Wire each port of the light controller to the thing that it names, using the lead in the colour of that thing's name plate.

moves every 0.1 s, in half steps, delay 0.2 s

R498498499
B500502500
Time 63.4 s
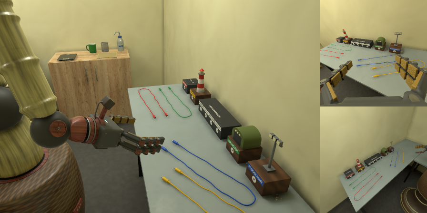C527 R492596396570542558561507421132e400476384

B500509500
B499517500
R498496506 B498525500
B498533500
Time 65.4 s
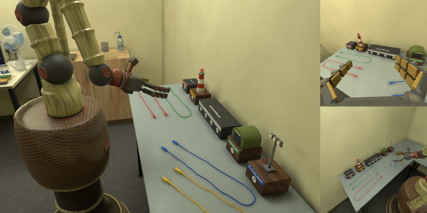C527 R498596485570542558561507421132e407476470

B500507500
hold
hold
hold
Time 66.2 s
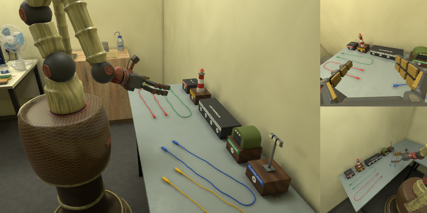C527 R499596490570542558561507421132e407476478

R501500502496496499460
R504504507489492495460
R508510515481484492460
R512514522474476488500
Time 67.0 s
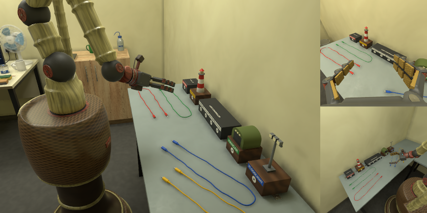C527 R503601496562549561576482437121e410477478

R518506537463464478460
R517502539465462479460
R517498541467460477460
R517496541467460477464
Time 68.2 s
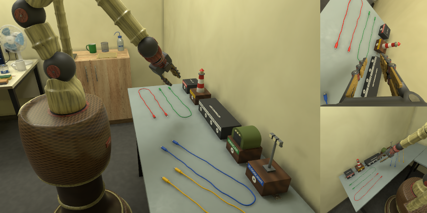C527 R516602525537572559557432546044e415478485

R509488551474456475500
R507488552474456475500
R506486554476456476500
R506486556478456476500
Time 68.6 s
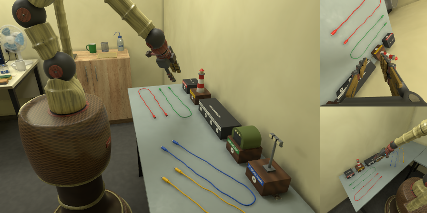C527 R518601535532577556529436571044e417478488

R503486557479454475500
R503484557479454475500
R501488559479454475500
R500490561479454475500
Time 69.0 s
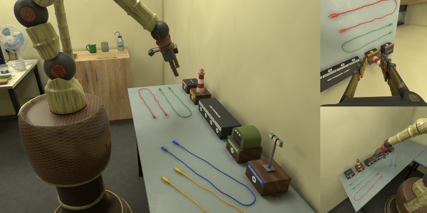C527 R520599548527581552490449585044e419478492

R500492563480454475500
R498492562480454477500
R493494563480454475500
R493496565480454475500
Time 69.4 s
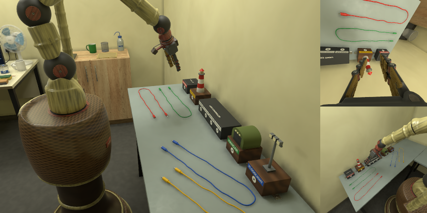C527 R521598564525585547447471580044e422479497

R490498566480454475500
R490498568482454476500
R485500569482452476500
R483498570482452476500
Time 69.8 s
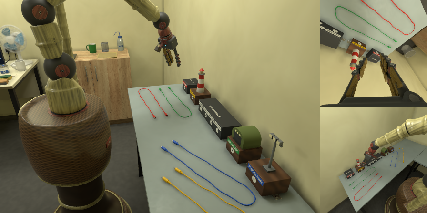C527 R520598576525587542422492562044e425480503

R482498572482454476500
R480498571482454476500
R478498571482452476500
R474496570482454478500
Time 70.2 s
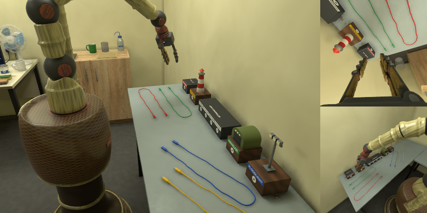C527 R517599594526589538405517525044e427482510

R474496563486458479500
R477494554489464482500
R483496536491476487500
R489494522496486493500
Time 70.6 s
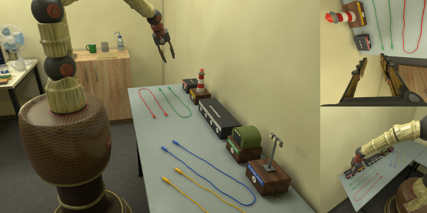C527 R513599608528589536406533493044e427484518

R493496508499494498500
R496496501
hold
hold
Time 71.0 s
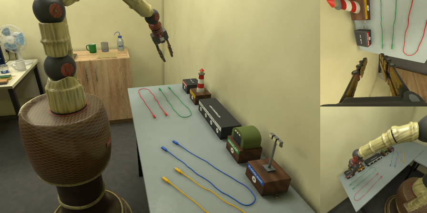C527 R510599614529589535410538479044e427484521

hold
hold
R497494495
hold
R497494497
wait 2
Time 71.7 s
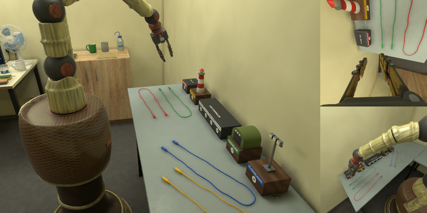C527 R510599614529589535410538479044e427484521

R497498497
R497506497e505514506
R497518497e505526506
R497530497e505540506
R498538499e506546506
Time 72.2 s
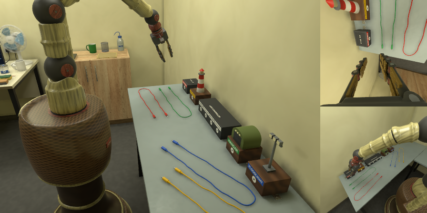C527 R510600614529589535410538479044e427485521

R498548499e508550509
R498550499e508550509
R497544497e506548506
R497536497e505546506
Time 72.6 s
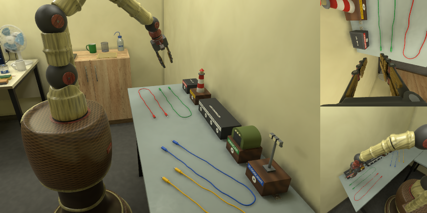C527 R510609614529589535410538479044e427494521

R499534498e505544506
R499536498e506544506
R498534499e505544506
R498536499e505546506
